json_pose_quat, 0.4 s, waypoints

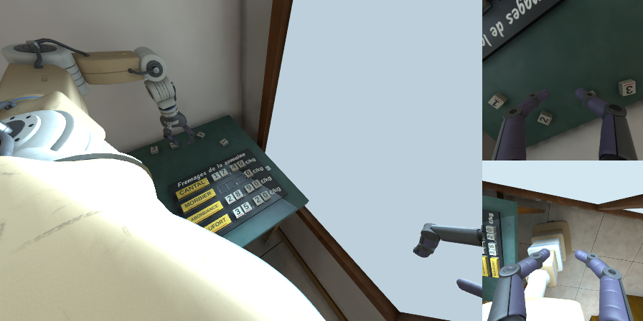R 293 -180 1134, 0 0 -100, -18 -98 0, 40, tips 0 -29 146, 0 28 147. L 284 554 935, 0 -2 -100, -69 72 -1, 40, tips 0 29 146, 0 -28 147. Base. Head 40 52. Camera 74 50 1432, 47 39 -79, 64 -77 0
{"right": {"position": [0.293, -0.180, 1.134], "rotation": [0.000, -0.996, 0.089, -0.002], "gripper": 0.040, "thumb": [0.000, -0.029, 0.146], "index": [0.000, 0.028, 0.147]}, "left": {"position": [0.284, 0.554, 0.935], "rotation": [0.002, 0.372, -0.928, 0.009], "gripper": 0.040, "thumb": [0.000, 0.029, 0.146], "index": [0.000, -0.028, 0.147]}, "base": [0.000, 0.000, 0.000], "head": [0.697, 0.912]}

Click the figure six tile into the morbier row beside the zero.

{"right": {"rotation": [-0.001, -0.996, 0.089, -0.002]}, "left": {"position": [0.276, 0.639, 0.906], "rotation": [-0.001, 0.567, -0.824, 0.003]}}
